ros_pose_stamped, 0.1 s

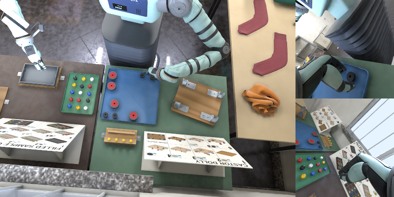R 469 -299 219, 14 10 -98, 81 57 17, 0, tips 12 34 104, 18 42 105, 4 41 105. L 302 185 32, 0 0 -100, 37 93 0, 24, tips 13 -14 104, 13 -65 105, 5 -37 63. Base. Camera 794 206 1065, -33 -2 -94, -22 97 6
right_pose: {position: {x: 0.4695, y: -0.2992, z: 0.2188}, orientation: {x: 0.459, y: 0.884, z: 0.077, w: 0.041}}
right_gripper: {position: 0.0000}
right_thumb: {thumb_x: 0.0124, thumb_y: 0.0338, thumb_z: 0.1044}
right_index: {index_x: 0.0178, index_y: 0.0418, index_z: 0.1054}
right_middle: {middle_x: 0.0035, middle_y: 0.0410, middle_z: 0.1049}
left_pose: {position: {x: 0.3022, y: 0.1847, z: 0.0321}, orientation: {x: -0.187, y: -0.982, z: 0.001, w: 0.000}}
left_gripper: {position: 0.0239}
left_thumb: {thumb_x: 0.0125, thumb_y: -0.0143, thumb_z: 0.1045}
left_index: {index_x: 0.0126, index_y: -0.0648, index_z: 0.1052}
left_middle: {middle_x: 0.0054, middle_y: -0.0367, middle_z: 0.0628}
base: {forward: 0.0000, left: 0.0000, turn_left: 0.000}

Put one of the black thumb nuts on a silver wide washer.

right_pose: {position: {x: 0.4694, y: -0.2990, z: 0.2190}, orientation: {x: 0.459, y: 0.884, z: 0.078, w: 0.041}}
right_thumb: {thumb_x: 0.0128, thumb_y: 0.0377, thumb_z: 0.1032}
right_index: {index_x: 0.0175, index_y: 0.0392, index_z: 0.1048}
right_middle: {middle_x: 0.0036, middle_y: 0.0404, middle_z: 0.1046}
left_pose: {position: {x: 0.3017, y: 0.1847, z: 0.0208}, orientation: {x: -0.187, y: -0.982, z: 0.001, w: 0.000}}
left_gripper: {position: 0.0241}
left_thumb: {thumb_x: 0.0127, thumb_y: -0.0143, thumb_z: 0.1045}
left_index: {index_x: 0.0126, index_y: -0.0649, index_z: 0.1052}
left_middle: {middle_x: 0.0056, middle_y: -0.0367, middle_z: 0.0624}
